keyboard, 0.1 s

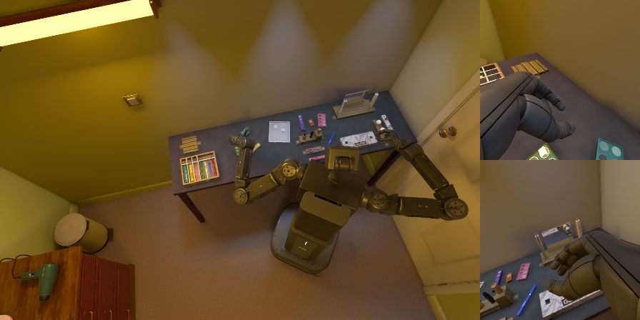R 625 1319 787, -73 58 36, 44 0 90, 14, tips 13 26 104, 20 52 105, 5 52 106, -9 33 56, -18 33 50. L -153 1458 924, 9 73 67, 99 -2 -12, 11, tips 13 -23 105, 12 -56 105, 5 -37 62, -8 -33 56, -18 -33 50. Base. Camera 1586, -8 89 45, 100 8 0

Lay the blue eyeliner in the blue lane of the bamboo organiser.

L> d1 B 4 -5 -3.4
